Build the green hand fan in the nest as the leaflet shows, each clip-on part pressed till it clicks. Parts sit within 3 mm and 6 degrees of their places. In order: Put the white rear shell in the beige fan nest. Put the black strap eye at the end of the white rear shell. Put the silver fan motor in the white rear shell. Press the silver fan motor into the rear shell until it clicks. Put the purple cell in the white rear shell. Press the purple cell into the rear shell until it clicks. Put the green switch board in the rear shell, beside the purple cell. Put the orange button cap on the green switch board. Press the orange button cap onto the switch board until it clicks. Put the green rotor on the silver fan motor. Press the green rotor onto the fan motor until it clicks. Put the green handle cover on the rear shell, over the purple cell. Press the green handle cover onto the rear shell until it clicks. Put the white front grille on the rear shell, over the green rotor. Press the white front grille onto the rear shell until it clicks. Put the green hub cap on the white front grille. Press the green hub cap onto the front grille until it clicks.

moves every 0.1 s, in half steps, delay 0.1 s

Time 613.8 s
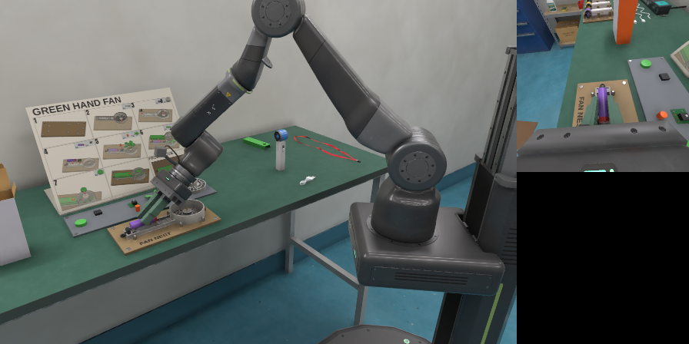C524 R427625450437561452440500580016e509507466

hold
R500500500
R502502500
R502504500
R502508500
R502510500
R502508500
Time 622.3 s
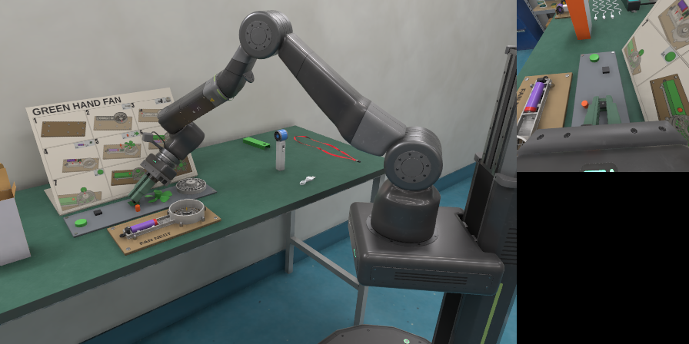C524 R411627483438563453440500580012e503519481

R555470449
R563482442
R567490440
R567494440
R561502444
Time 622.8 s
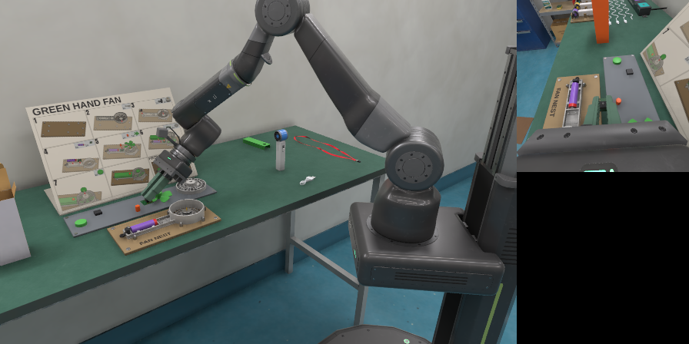C524 R428620468438563453440499580012e514504473

R551512453
R534518470500498500500
R519518485
R508514494
R504508498
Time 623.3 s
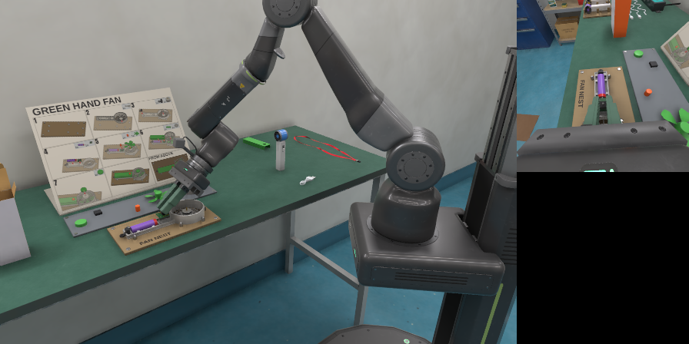C524 R437624459438563453439499579012e515503471

hold
R502500500
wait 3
R500500500
R500502500
R502506500
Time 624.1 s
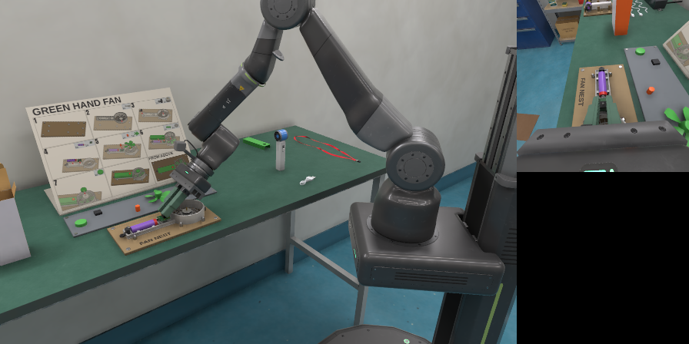C524 R437625459438563453439499579012e514504471

R502508500
R502510500
R502508500
R502504500
hold
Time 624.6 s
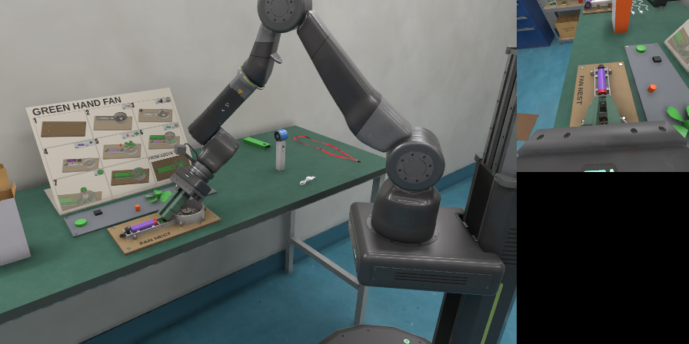C524 R438628459438563453439499579012e512505472

hold
R502500500500500500510
R502500500500500500509
hold
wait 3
R498494500
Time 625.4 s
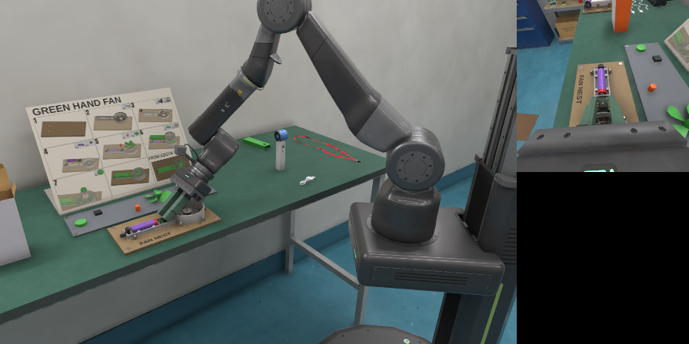C524 R438628459438563453439500579021e512505472

R494484504
R479476515500506500504
R458476532500516500500
R435482548500524500500
R415492561500528502500
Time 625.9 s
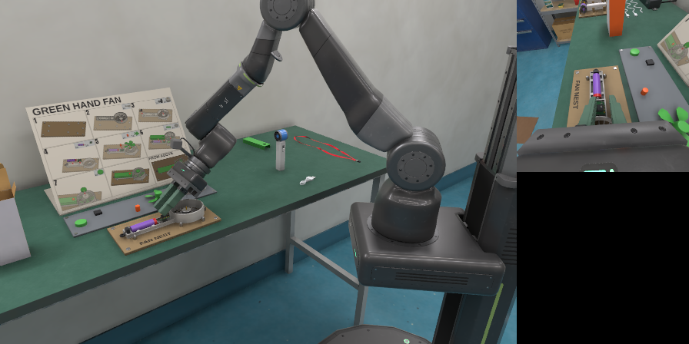C524 R431623464435563457445500584021e513505472

R427494552500526502500
R442494543502522502500
R464494528502516502500
R485500511
R498502502500502500500
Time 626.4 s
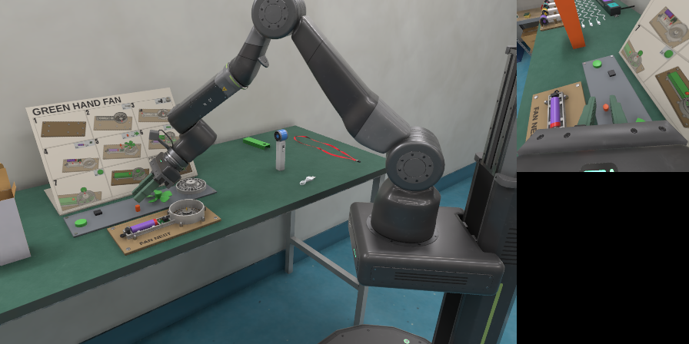C524 R415623476428563471462500592025e509509473

hold
R502500500
hold
hold
hold
R500506498
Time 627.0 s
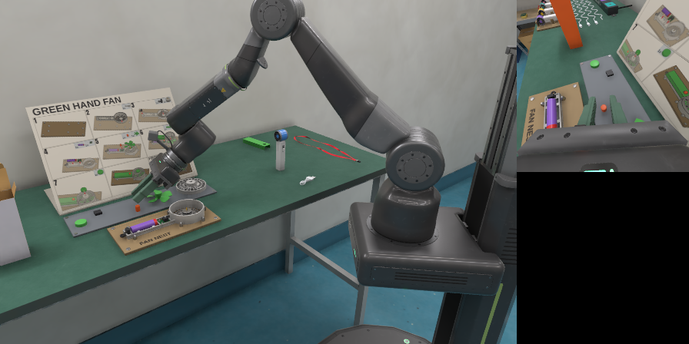C524 R415623476428563471462500593025e509509473

R500516498
R500524498
R500526498
R502520500
R502512500
